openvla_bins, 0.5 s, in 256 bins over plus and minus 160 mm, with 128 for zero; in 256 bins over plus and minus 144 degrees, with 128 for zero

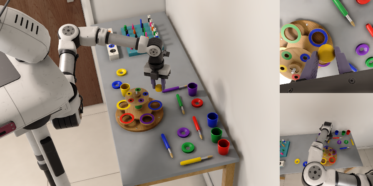R 87 -30 1762, 11 74 67, 93 16 -33, 34. Base. Camera 1334, -10 -74 -67

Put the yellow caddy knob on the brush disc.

52 120 117 125 110 112 62 128 128 128
